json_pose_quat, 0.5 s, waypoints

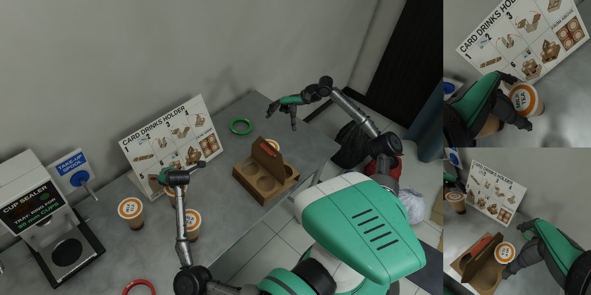R 538 -298 297, -6 32 -95, 99 16 0, 96, tips 15 -13 123, 23 104 125, 6 106 126, -10 40 66, -22 39 60. L 672 144 139, -1 -6 -100, -99 14 0, 96, tips 15 12 123, 23 -106 124, 7 -107 125, -10 -40 66, -22 -39 60. Base. Camera 11 515 1233, 47 -44 -76, -68 -74 1
{"right": {"position": [0.538, -0.298, 0.297], "rotation": [0.126, -0.639, -0.752, -0.105], "gripper": 0.096, "thumb": [0.015, -0.013, 0.123], "index": [0.023, 0.104, 0.125], "middle": [0.006, 0.106, 0.126], "ring": [-0.010, 0.040, 0.066], "little": [-0.022, 0.039, 0.060]}, "left": {"position": [0.672, 0.144, 0.139], "rotation": [0.021, 0.656, -0.755, 0.020], "gripper": 0.096, "thumb": [0.015, 0.012, 0.123], "index": [0.023, -0.106, 0.124], "middle": [0.007, -0.107, 0.125], "ring": [-0.010, -0.040, 0.066], "little": [-0.022, -0.039, 0.060]}, "base": [0.000, 0.000, 0.000]}

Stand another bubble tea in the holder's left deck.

{"right": {"position": [0.537, -0.298, 0.297], "rotation": [0.123, -0.641, -0.751, -0.102], "index": [0.024, 0.106, 0.124], "middle": [0.006, 0.107, 0.125], "little": [-0.021, 0.039, 0.059]}, "left": {"position": [0.672, 0.144, 0.123], "rotation": [0.019, 0.655, -0.755, 0.019], "thumb": [0.015, 0.011, 0.122], "index": [0.024, -0.106, 0.124], "middle": [0.006, -0.107, 0.125], "little": [-0.021, -0.039, 0.060]}}
